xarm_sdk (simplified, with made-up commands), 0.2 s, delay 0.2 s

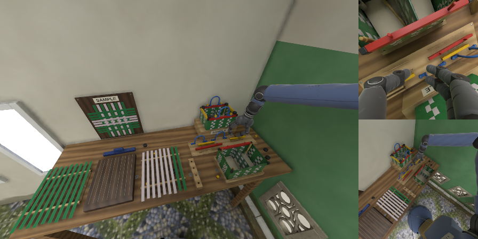R 789 -411 143, 0 18 -98, 27 95 18, 36, tips 0 -30 177, 15 28 178, -15 29 178. Base. Camera 142 -6 823, 76 3 -65, 4 -100 -1
arm.set_servo_cartesian([789.5, -411.4, 143.1, 169.8, -3.0, 164.5])
arm.set_gripper_position(202)
arm.move_thumb(0.0, -30.1, 176.6)
arm.move_index(15.2, 28.5, 178.4)
arm.move_middle(-15.2, 28.9, 178.5)
base.move(0.0, 0.0, 0.0)

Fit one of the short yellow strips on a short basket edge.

arm.set_servo_cartesian([830.1, -446.5, 117.0, 167.4, -1.5, 181.7])
arm.set_gripper_position(206)
arm.move_thumb(0.0, -30.3, 176.6)
arm.move_index(15.2, 28.6, 178.3)
arm.move_middle(-15.2, 29.0, 178.4)
